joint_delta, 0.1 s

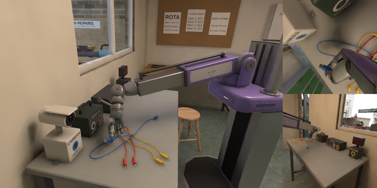R joints -8 79 227 46 -73 84, 771 275 80, 1 99 -15, 10 -15 -98, 0, tips 15 39 121, 17 62 122, 7 33 70, -8 29 64, -17 30 57. Torso joints 674. Base. Camera 733 864 514, -13 -92 -37, -99 13 3

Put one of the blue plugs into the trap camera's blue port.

R490483487546594584500t505531482i506466485m500500500r500500498l501500501 B500500500
